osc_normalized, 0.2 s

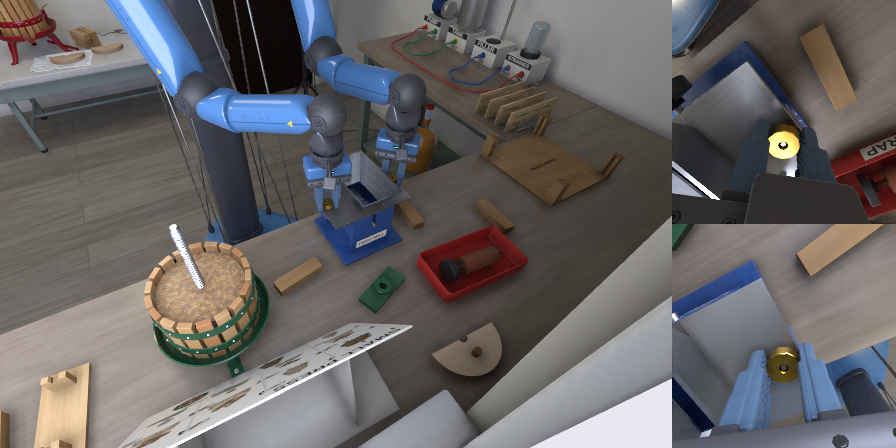R 516 -25 154, 0 1 -100, -45 -89 0, 27. L 553 155 154, 0 0 -100, 84 54 0, 27. Base. Camera 965 -405 718, -50 46 -74, 66 75 2

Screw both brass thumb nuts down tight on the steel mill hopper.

[0.000, 0.000, 0.000, -0.001, 0.001, -0.667, 0.99, 0.000, 0.000, 0.000, 0.000, 0.000, -0.666, 0.99, 0.000, 0.000, 0.000]
